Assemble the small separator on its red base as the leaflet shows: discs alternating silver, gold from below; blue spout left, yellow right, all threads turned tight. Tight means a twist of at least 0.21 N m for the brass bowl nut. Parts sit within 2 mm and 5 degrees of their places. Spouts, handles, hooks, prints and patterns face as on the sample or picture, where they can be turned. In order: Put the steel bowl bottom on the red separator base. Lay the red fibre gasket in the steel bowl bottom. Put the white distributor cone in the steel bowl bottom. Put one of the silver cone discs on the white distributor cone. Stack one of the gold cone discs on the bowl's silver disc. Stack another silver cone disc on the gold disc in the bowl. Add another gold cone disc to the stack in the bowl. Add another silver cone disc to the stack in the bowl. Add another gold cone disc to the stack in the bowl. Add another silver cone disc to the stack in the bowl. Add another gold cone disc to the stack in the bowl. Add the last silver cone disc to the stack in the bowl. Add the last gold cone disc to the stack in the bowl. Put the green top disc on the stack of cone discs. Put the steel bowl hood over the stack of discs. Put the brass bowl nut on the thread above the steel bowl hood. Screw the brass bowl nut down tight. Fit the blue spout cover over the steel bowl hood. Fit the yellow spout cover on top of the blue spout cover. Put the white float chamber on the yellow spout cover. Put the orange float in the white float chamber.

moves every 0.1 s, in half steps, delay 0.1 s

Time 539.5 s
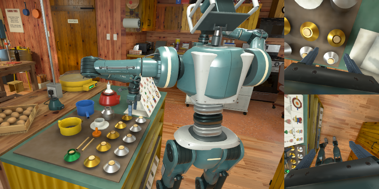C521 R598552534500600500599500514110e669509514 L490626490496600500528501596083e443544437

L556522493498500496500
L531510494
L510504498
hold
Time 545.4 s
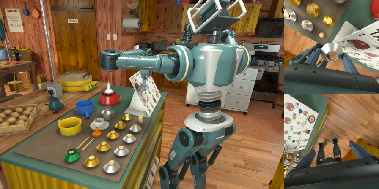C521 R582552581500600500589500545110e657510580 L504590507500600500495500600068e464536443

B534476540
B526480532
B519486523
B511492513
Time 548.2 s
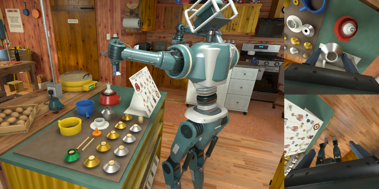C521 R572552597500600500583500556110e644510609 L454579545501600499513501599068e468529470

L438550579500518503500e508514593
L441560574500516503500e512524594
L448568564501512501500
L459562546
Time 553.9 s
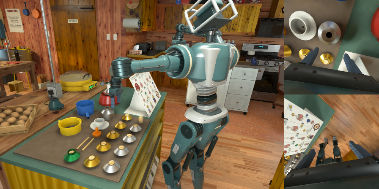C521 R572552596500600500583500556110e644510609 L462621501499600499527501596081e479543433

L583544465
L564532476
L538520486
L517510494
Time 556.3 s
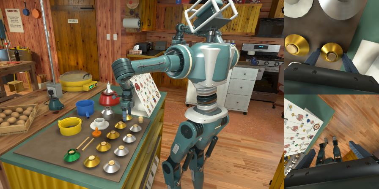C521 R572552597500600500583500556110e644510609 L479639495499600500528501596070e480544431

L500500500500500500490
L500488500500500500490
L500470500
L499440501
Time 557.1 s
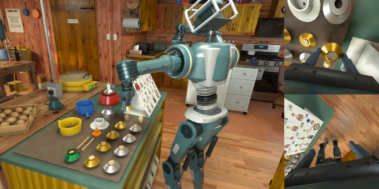C521 R572552596500600500583500556110e644509609 L478619495499600500528500596069e485543424

L485388516
L477392522
L465398533
L450418547
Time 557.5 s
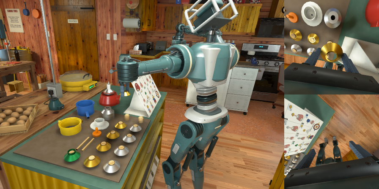C521 R572552596500600500583500556110e644510609 L474596499499600500528501596069e485543424

L434446564
L426476575
L424496585
L432508589e464482590
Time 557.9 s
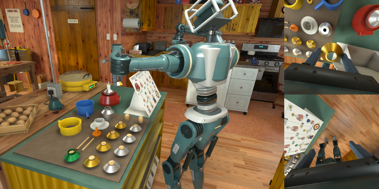C521 R571552597500600500583500556110e644509609 L460586512500600499528501596069e476540437

L439510596e467482598
L447510602e474480603
L459512607
L466512608
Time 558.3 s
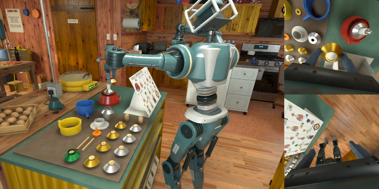C521 R572552597500600500583500556110e644510609 L448588532500600499528501596069e469536458

L470516610
L469524608
L466532606
L468536589
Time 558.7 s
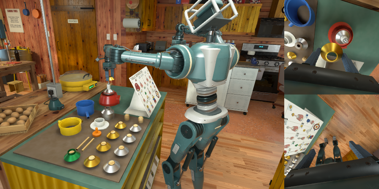C521 R572552597500600500583500556110e644510609 L441592554500600499528501596069e468536481

L473534563
L480526536
L490514513
L497504503
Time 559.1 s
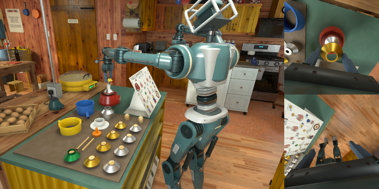C521 R572552597500600500583500556110e644510609 L437598565500600499528501596069e471539499

hold
hold
hold
L500520500
L500540500
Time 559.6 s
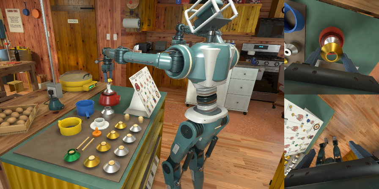C521 R572552597500600500583500556110e644510609 L436598566499600499528501596069e471539499

L500556500
L499556501501500501500
L500548500
L500536500
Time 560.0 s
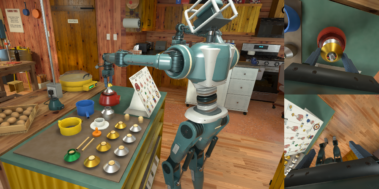C521 R571552597500600500583500556110e644510609 L436609566499600499528501596069e471543500

L500536500
L501540501
L501534501
L500520500
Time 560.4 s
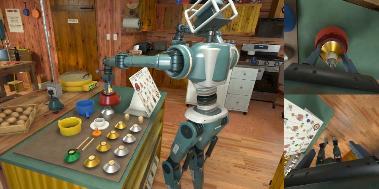C521 R572552597500600500583500556110e644510609 L437617566499600500528501596069e472547500

L500510500
hold
L500500500
hold
L500500500500500500512
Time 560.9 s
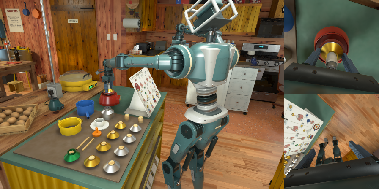C521 R572552597500600500583500556110e644510609 L437619566499600500528501596069e472548501

hold
hold
hold
L500496500
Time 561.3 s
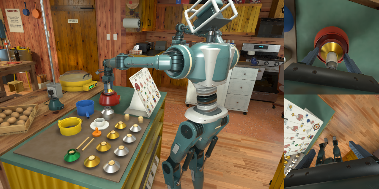C521 R572552597500600500583500556110e644510609 L436619566499600500528501596081e472548501

L500478500
L499456499
L500424494
L502402486
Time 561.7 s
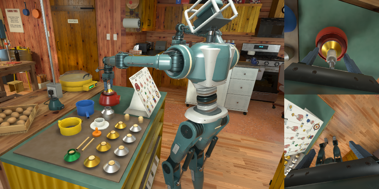C521 R572552597500600500583500556110e644510609 L436613565499600500528501596081e472546500

L503392470
L504402452e485452447
L507424426498500496500e484462424
L510452405497500494500
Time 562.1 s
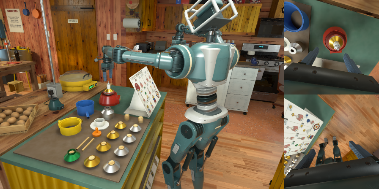C521 R572552597500600500583500556110e644510609 L437591558499600500528501596081e469537492

L510490394498500493500
L511514389498500493500
L514532389497500494500
L520540392497500494500
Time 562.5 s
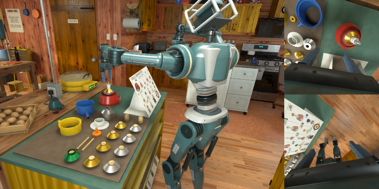C521 R571552596500600500583500556110e644510609 L440590536503600499528500596081e467536470

L526544395497500494500
L533544399497500494500
L541544404498500496500
L551544405498500493500
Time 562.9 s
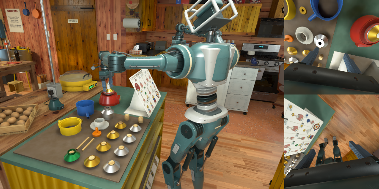C521 R571552597500600500583500556110e644510609 L446599515506600497528501596081e471540449

L559542412
L564542415497500494500
L573542420497500494500
Re500500500 L579542426e553508429
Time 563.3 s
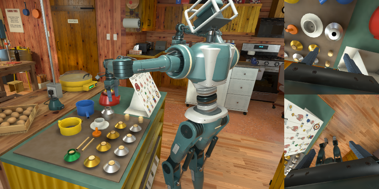C521 R572552597500600500583500556110e644510609 L459608496510599496528501596081e480542431

L580542430498500496500
L582542431500500494500
L582544429498500493500
L579546429497500494500e561494448
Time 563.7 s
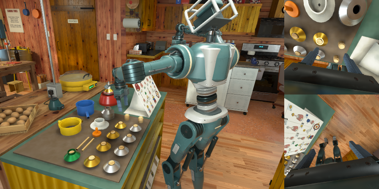C521 R572552597500600500583500556110e644510609 L476617482513599496528501596081e492543417

L573548426497500494500e562494452
L566548428e561488459
L551542441e549482469
L533534457e532486481
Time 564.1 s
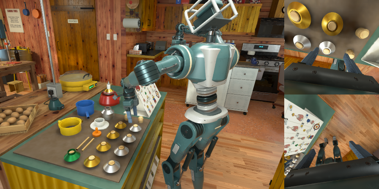C521 R571552596500600500583500556110e644510609 L492627467516599495528501596081e505541407

L514518480e514498494
L504506493
hold
hold
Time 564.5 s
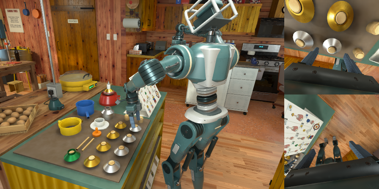C521 R571552597500600500583500556110e644510609 L495630463516599495528501596081e510539405

hold
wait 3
L497500500
hold
hold
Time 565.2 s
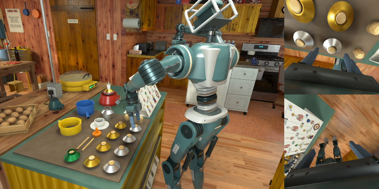C521 R572552597500600500583500556110e644510609 L494630463516599494528501596081e510539405

hold
L500512500
L500524500
L499532501
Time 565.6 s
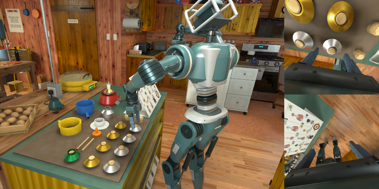C521 R572552597500600500583500556110e644510609 L494631463516599494528501596081e509539405

L499532501
L499528501
L500520500
hold
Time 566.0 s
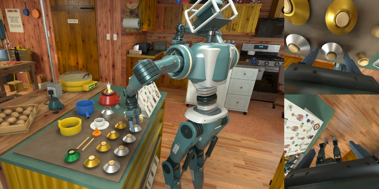C521 R572552597500600500583500556110e644510609 L494638463516599494528501596081e505540408

L500504500
hold
L500500500
L500498500499500499460
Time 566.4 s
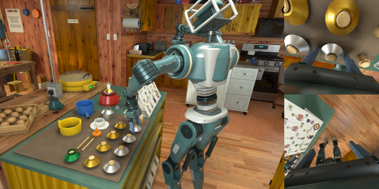C521 R572552597500600500583500556110e644510609 L494639463516599494528501596081e504540408

L500500500499500499460
L500500500500500500460
L500500500500500500460
L500498500500500500490
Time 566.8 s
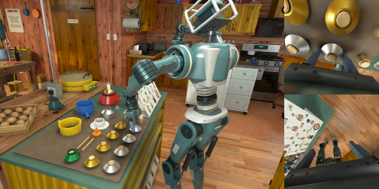C521 R572552597500600500583500556110e644510609 L494638463516598494528501596069e503540408

L500482500500500500490
L497464503500498500490e524498484
L489458514500496500500
L475462529500490500500
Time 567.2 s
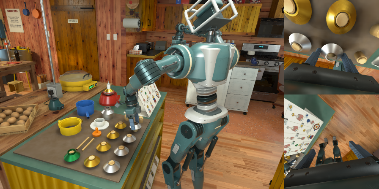C521 R572552597500600500583500556110e644510609 L493633464516599494527501596069e506540407

L460464551501480499500
L444462568501470499500
L434460578500466500500e442518544
L431458584500464500500e438514551
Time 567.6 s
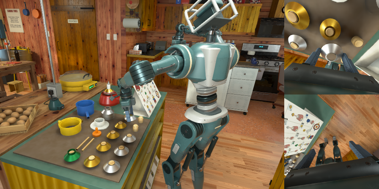C521 R572552597500600500583500556110e644510609 L484626475517598497512501599069e500542410

L430458588500464500500e436508558
L433460588500464500500e438500562
L436458588500464503500e442496567
L440458589500466503500e448494569
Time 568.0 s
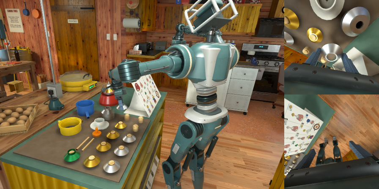C521 R571552597500600500583500556110e644510609 L469617493517598502485501599069e487543422

L444458593500466500500
L447458599500464500500
L453458599500464500500
L457458600501464501500
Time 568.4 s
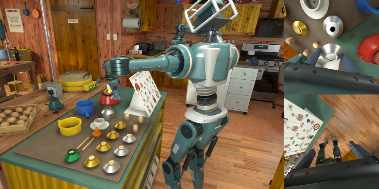C521 R571552597500600500583500556110e644510609 L458608512516599506460501592069e476542438

L460458603501464501500e471480586
L463460603501464501500e475478590
L466460606500464500500e481474595
L467466601500464500500e487484595
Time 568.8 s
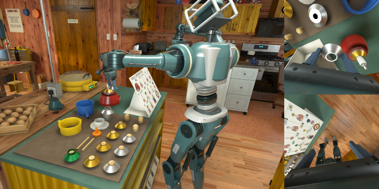C521 R572552596500600500583500556110e644509609 L449600533514599510438501578069e469538456

L468472597501462501500e492484592
L470484590501464501500e499488585
L468494586501472501500e504496589
L468504583499480501500
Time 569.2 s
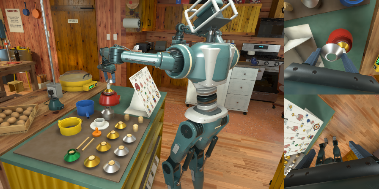C521 R572552596500600500583500556110e644509609 L442595553510599513420500560069e467535475

L472514567499486501500
L479520549501490501500
L488514524
L495506509
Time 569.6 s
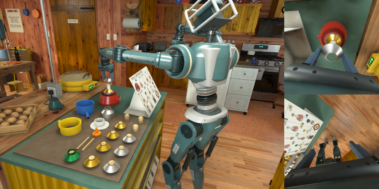C521 R572552597500600500583500556110e644510609 L437597566509599514414500552069e469536492

L499500499500500500500
hold
L500500500
hold
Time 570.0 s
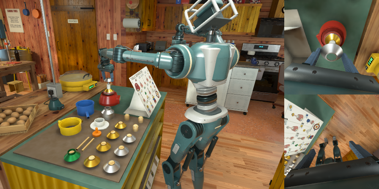C521 R572552597500600500583500556110e644510609 L437597566509599514414500552069e470537494

hold
hold
L500518497
L500538497
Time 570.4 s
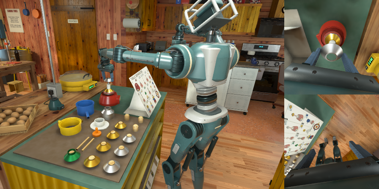C521 R572552597500600500583500556110e644510609 L437598566509599514414500552069e470537494

L499554499
L499556499
L500546500
L500534500
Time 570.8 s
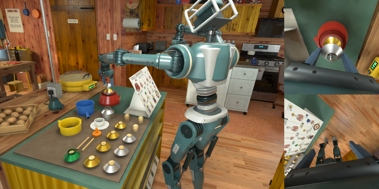C521 R571552597500600500583500556110e644510609 L437608566509599514414500552069e470541494

L500534500
L500536500
L500532500
L500520500
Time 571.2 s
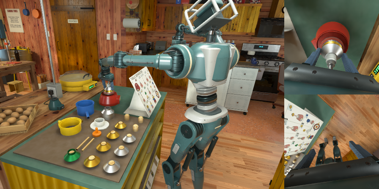C521 R572552597500600500583500556110e644510609 L437616566509599514414500552069e470545495

L500510500
hold
hold
hold
L500498500500500500513
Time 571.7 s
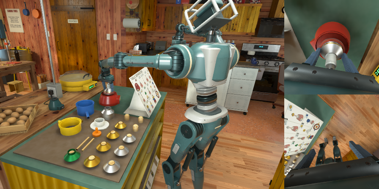C521 R572552597500600500583500556110e644510609 L437618566509599514414500552069e470546496

hold
hold
hold
L500490500
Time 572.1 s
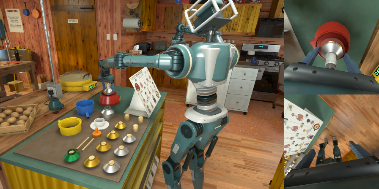C521 R572552597500600500583500556110e644510609 L437617566509599514415500552082e470546496

L500470497
L501450487
L503440467
L505446455499506499500
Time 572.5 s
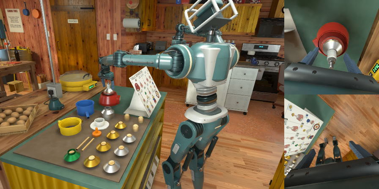C521 R572552597500600500583500556110e644510609 L437610564508599514414500552082e470543494

L504468452497516500500
L506488448496526502500
L507500435497534503500
L509508415497538503500
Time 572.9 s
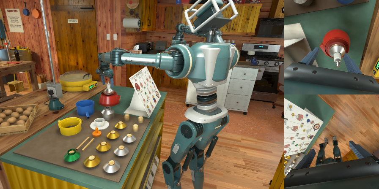C521 R572552597500600500583500556110e644510609 L438604554509599511422500563082e468539483

L510516402496538504500
L513522399496538504500
L517524401496540504500
L523526400497540503500
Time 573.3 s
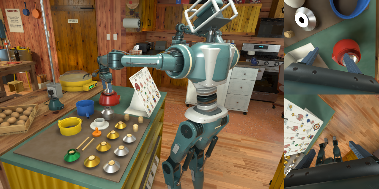C521 R572552596500600500583500556110e644510609 L441608534509599506442500582082e468540466

L527526399497538503500
L532526403497538503500
L537526406497538506500
L544526407497538506500
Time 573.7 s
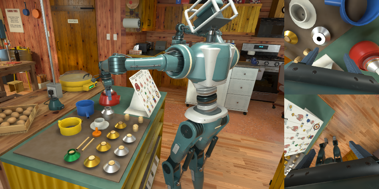C521 R572552596500600500583500556110e644510609 L447613513507600502468501595082e472542447

L549526408499538504500
L550526412499538504500
Re500500500 L549526417499538504500e552508425
L546526422499538504500
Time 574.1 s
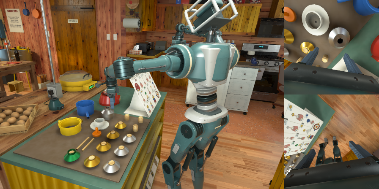C521 R572552596500600500583500556110e644510609 L457618495503600499495501600082e481542430

L542526430500538503500
L539530430500532503500
L539536427500524503500
L534538433500518503500e554496455
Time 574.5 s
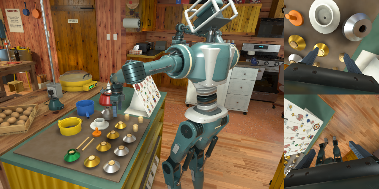C521 R572552597500600500583500556110e644510609 L467624480501600499520501598082e492543417

L526532447501514501500
L515522467500508500500
L505510483
hold
